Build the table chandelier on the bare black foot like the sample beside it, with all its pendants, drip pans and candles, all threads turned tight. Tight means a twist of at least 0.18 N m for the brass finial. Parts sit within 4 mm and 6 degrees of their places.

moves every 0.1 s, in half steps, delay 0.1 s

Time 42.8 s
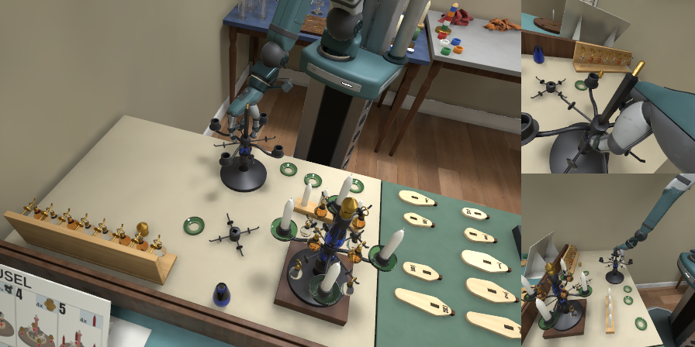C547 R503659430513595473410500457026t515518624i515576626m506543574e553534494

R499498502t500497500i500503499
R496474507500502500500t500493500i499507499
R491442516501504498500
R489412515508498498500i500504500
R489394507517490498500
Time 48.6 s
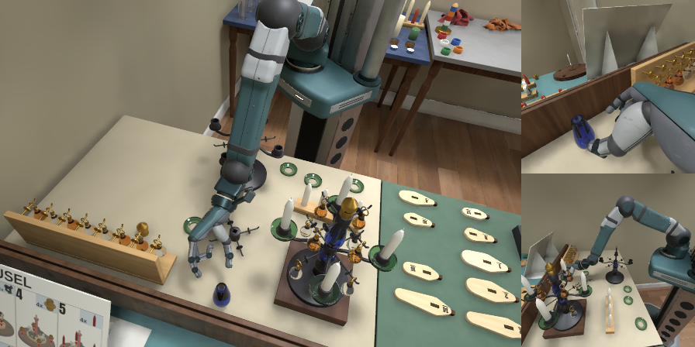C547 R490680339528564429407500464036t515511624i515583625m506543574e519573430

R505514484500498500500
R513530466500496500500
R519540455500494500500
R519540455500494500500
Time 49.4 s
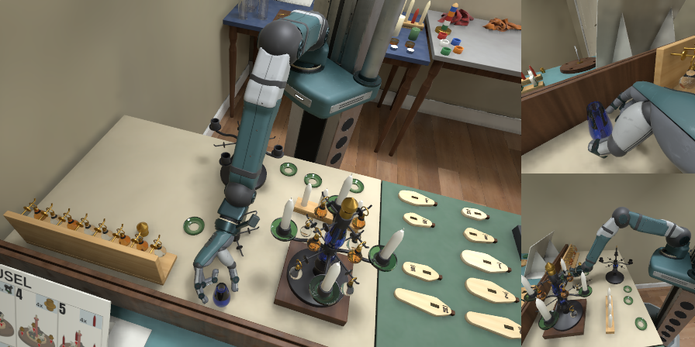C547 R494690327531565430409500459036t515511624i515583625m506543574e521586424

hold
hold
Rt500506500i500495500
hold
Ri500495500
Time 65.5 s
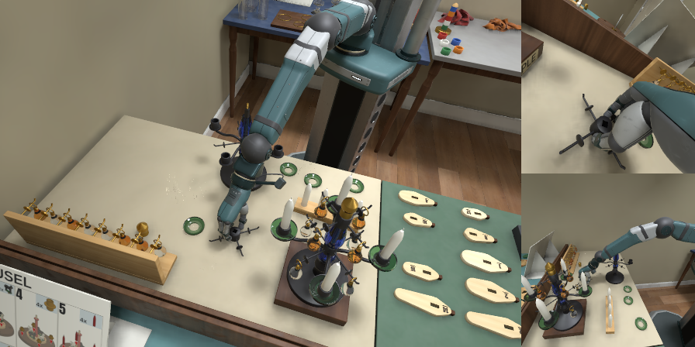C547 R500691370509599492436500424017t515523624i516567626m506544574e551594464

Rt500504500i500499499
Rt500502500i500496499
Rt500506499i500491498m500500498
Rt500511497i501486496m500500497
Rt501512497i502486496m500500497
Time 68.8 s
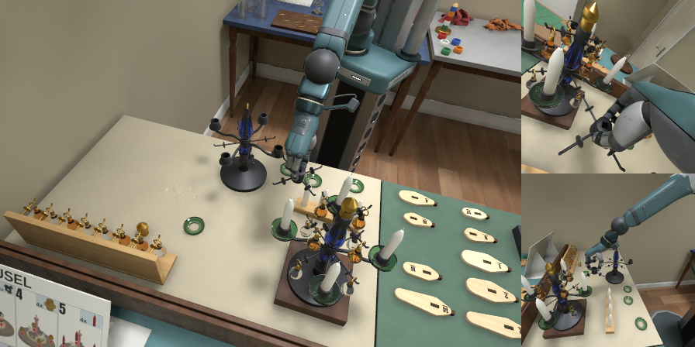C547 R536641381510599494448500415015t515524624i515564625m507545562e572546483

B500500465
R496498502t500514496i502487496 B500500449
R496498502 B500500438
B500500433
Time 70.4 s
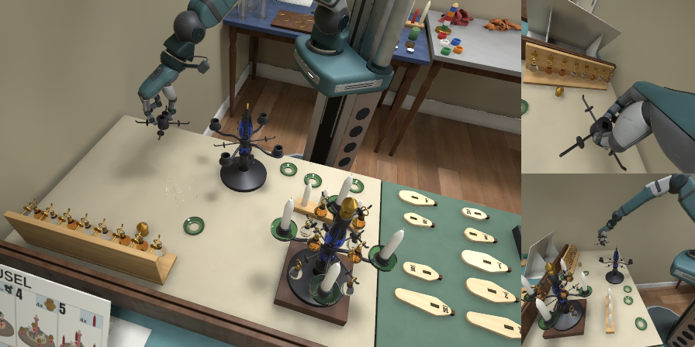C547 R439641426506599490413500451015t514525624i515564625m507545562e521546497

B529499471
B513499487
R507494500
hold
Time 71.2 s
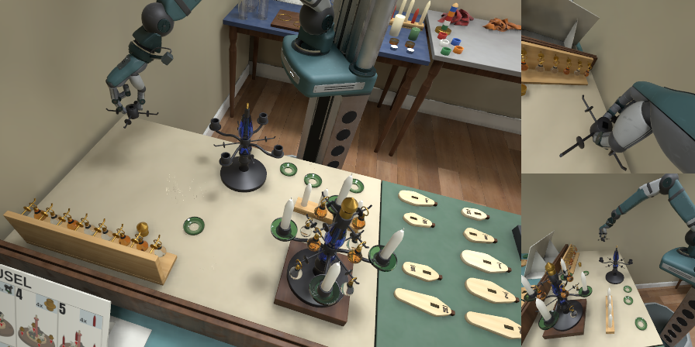C547 R426640432505599489410500456015t514525624i515564625m507545562e512546498

hold
hold
R529488498500498500500
R561478498500494500500
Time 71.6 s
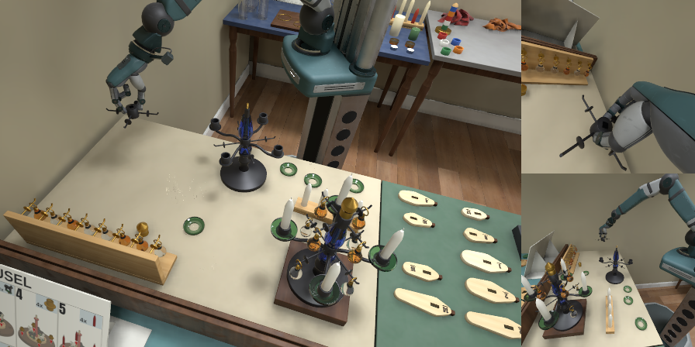C547 R428640431505599489410500455015t514525624i515564625m507545562e513545498

R586468499500492500500
R596464498500490500500
R602464494498488499500
R604462495500488500500
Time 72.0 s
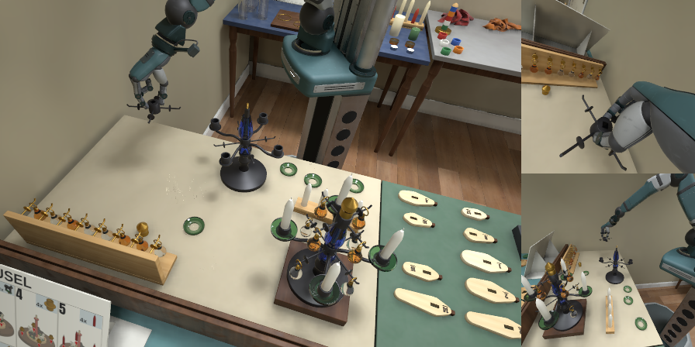C547 R447633431505599489414499449015t514525624i515564625m507545562e525536503

R604462495501486498500
R604462495501484498500
R604460495503482499500t502514497
R605458498502480501500
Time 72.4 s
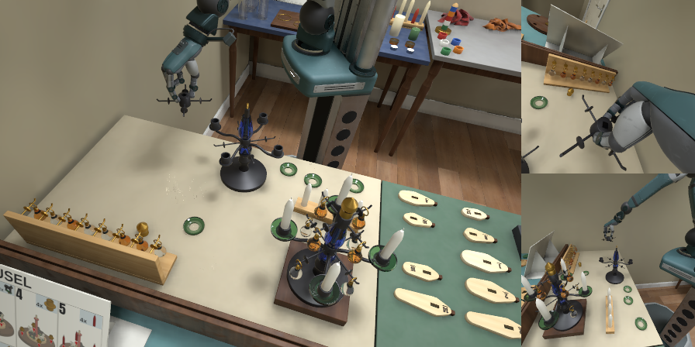C547 R471624430506599490421499438015t515525624i515564625m507545562e539529511

R608462497502480501500
R608470497503478499500
R607480495503480499500
R603486493501482498500
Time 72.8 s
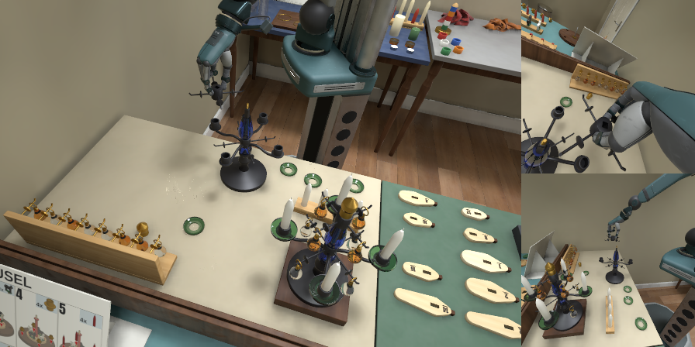C547 R489619430507599492430499429015t515525624i515564625m507545562e550525520

R588492491499484497500
R567496492499488497500
R538500494
R516500496
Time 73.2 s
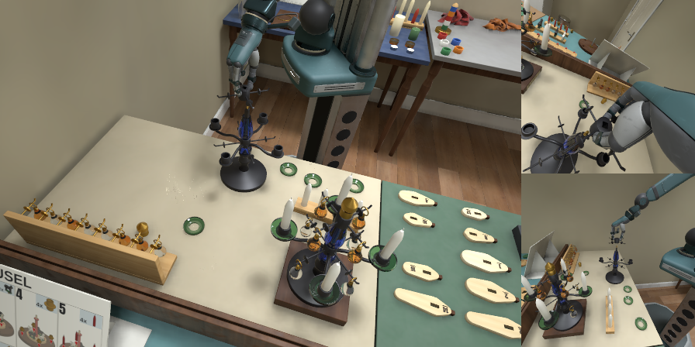C547 R503618429508599492436499423015t515525624i515564625m507545562e554524524

hold
hold
hold
hold
R500504500499502497500
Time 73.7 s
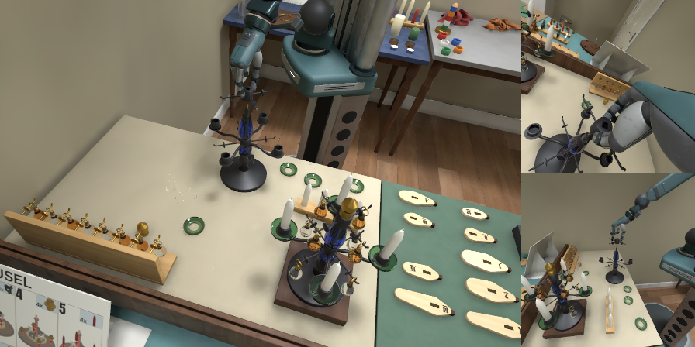C547 R504618429509599492436499423015t515525624i515564625m507545562e554525524

R503508499498504496500
R503514499498506496500
R503520499498506496500
R500526500
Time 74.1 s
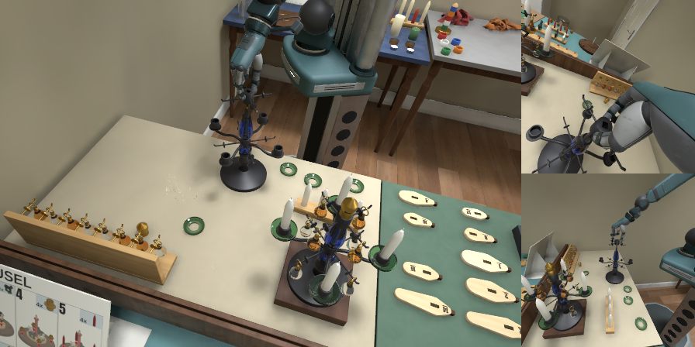C547 R504621428511599490433500425015t515525624i515564625m507545562e554525523

R500530500
R500536500
R498540499
R498534499
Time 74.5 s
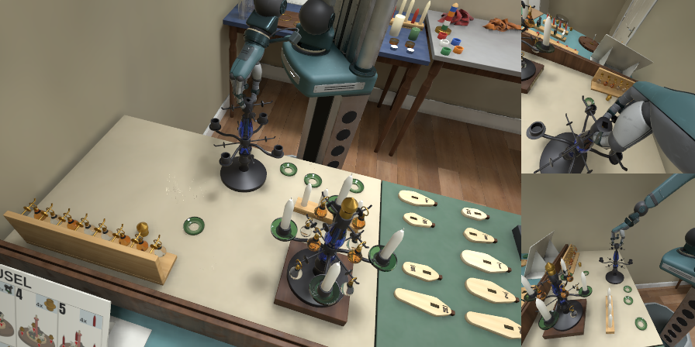C547 R504629428511599490433500426015t515525624i515564625m507545562e551525519

R498524499
R498512499
hold
hold
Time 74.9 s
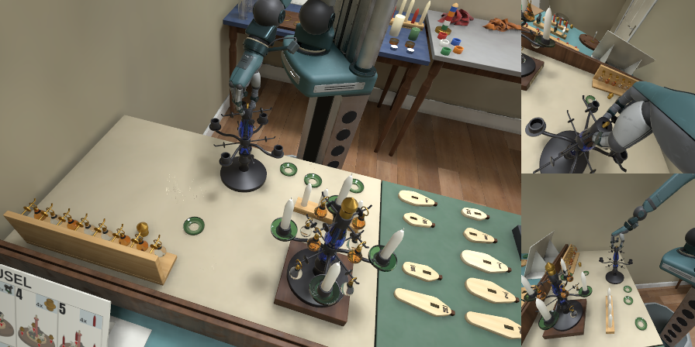C547 R504632428511599490433500426015t515524624i515563625m507545562e550526517

hold
Rt500508499i501494499
Rt499500500i500499500
Rt500498500i500502500
Rt500496500i500504500
Rt500493500i500511500m500500502
Rt500493500m500499506
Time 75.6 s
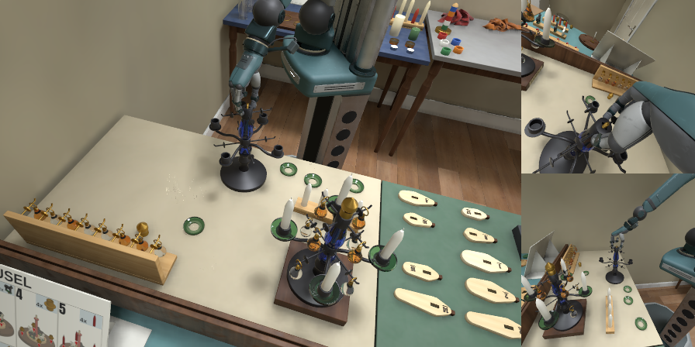C547 R504632428511599490433500426023t515519625i515568626m507545563e550526517

Rt500498500
Rt500502500m500500506
Rm500500506
hold
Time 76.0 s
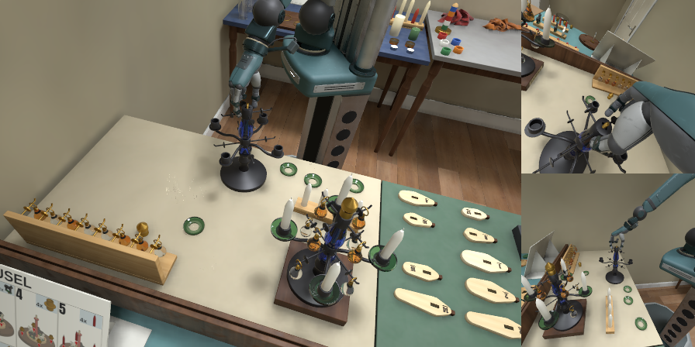C547 R504632428511599490433500426027t515517625i515575626m507544570e550526517

Rm499499504
hold
Rm500500501
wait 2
R497468505500502500500t500499500i500501500
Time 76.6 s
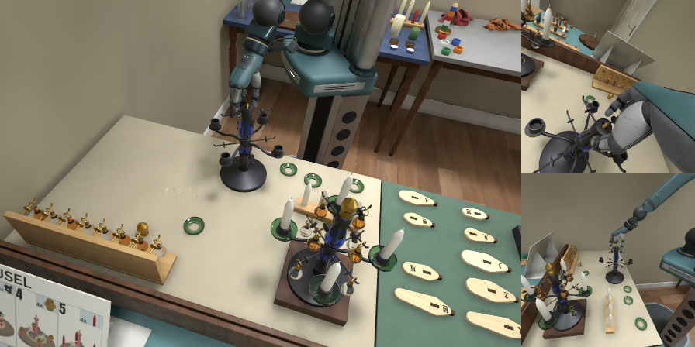C547 R504632428511599490433500426026t515518625i515575626m506544574e550526517

R490438506
R466440494500504504500
R441466475497504505500
R423500449495510501500
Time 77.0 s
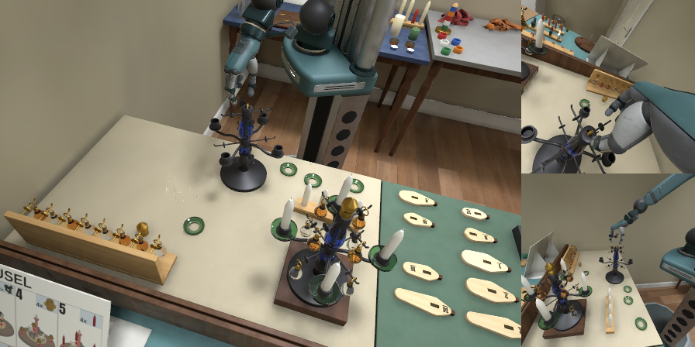C547 R497622426509599489431498427028t515517625i515576626m506544574e551525519

R422524432490516497500
R424538424488520493500
R426542425486522492500
R426546425486522492500
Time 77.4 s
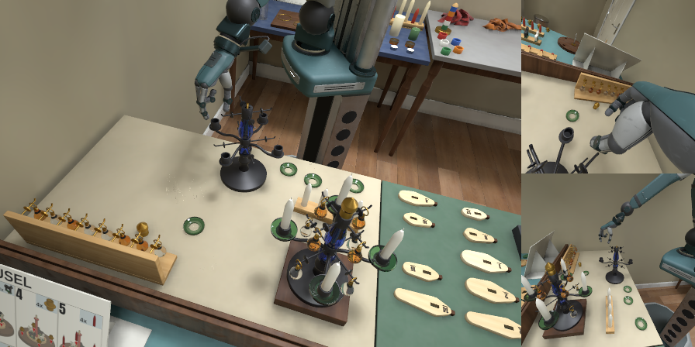C547 R481628411511597481422497437028t515517625i515576626m506544574e539531503

R429550427486520492500
R430556430486518492500
R429560434488518493500
R429566439488516493500
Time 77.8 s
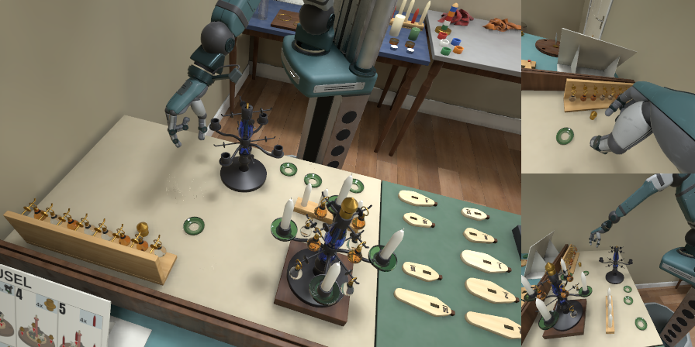C547 R467639396514595471414497449028t515517625i515576626m506544574e526543488

R432572442490516494500
R433580448491514495500
R435584453491512495500
R436588459493512496500
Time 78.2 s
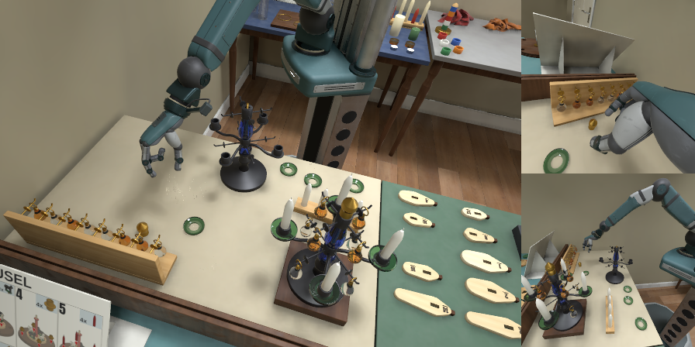C547 R453655384515592464409498458028t515517625i515576626m506544574e515560476

R439590462495510497500
R442590469497510498500
R446586474497508498500
R458570481497506498500
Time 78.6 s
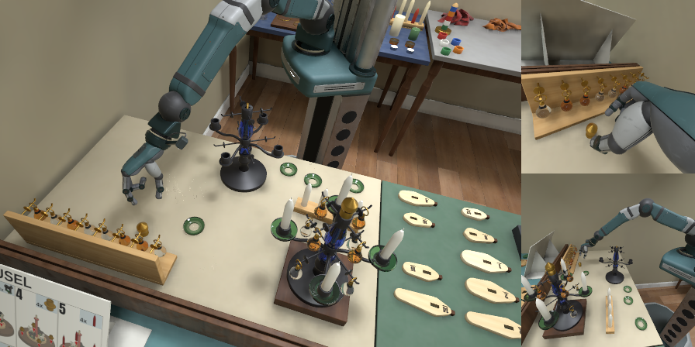C547 R441673377515591462407500463028t515517625i515576626m506544574e507580469

R472550489498504499500
R484526495
hold
hold
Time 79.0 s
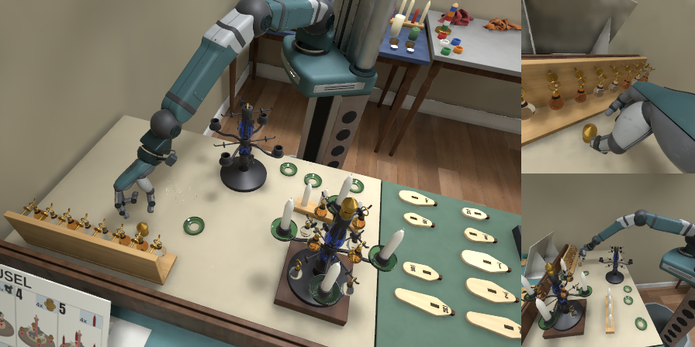C547 R437680376515591461406500465028t515517625i515576626m506544574e505589468

hold
R503512495
R504526489
R507540483500498500500
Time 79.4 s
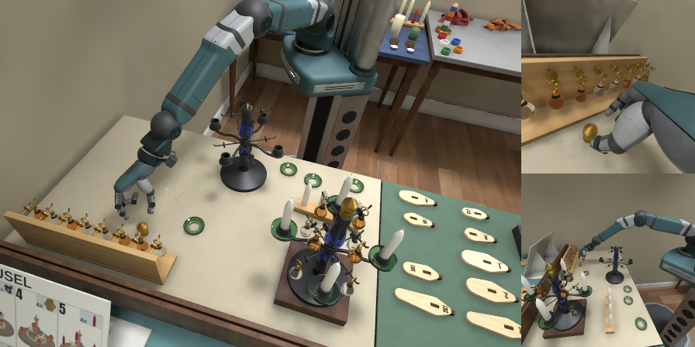C547 R438683374515591461406500465028t515517625i515576626m506544574e505592467

R507542483
R505534487499498502500
R503520490
R503508495
